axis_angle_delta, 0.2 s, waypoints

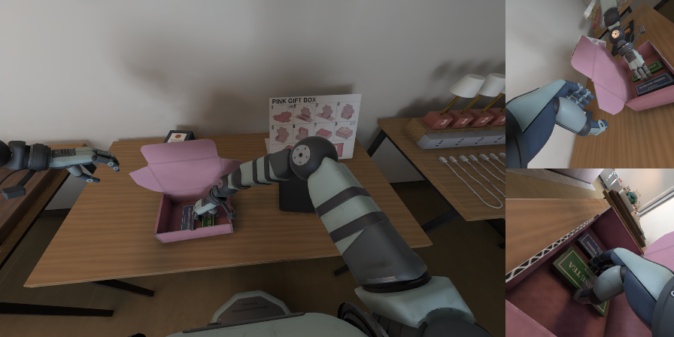R 448 130 816, -1 1 -100, -5 100 1, 45, tips 13 9 104, 18 66 105, 3 67 105, -11 66 102. L 499 379 1053, 11 -18 -98, -49 85 -21, 44, tips 13 -11 104, 18 -68 105, 3 -68 105, -10 -69 102. Base. Camera 132 -6 1454, 64 -8 -76, -11 -99 0

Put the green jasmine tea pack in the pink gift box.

right position: 0.0 0.0 0.0; gripper: 3.1; thumb: 0.0 0.4 0.0; index: 0.0 -0.2 0.0; middle: 0.0 -0.1 0.0; ring: 0.0 -0.1 0.0
left position: 0.0 0.0 0.0; gripper: 4.5; thumb: 0.0 0.0 0.0; index: 0.0 0.0 0.0; middle: 0.0 0.0 0.0; ring: 0.0 0.0 0.0
base: 0.0 0.0 0.0
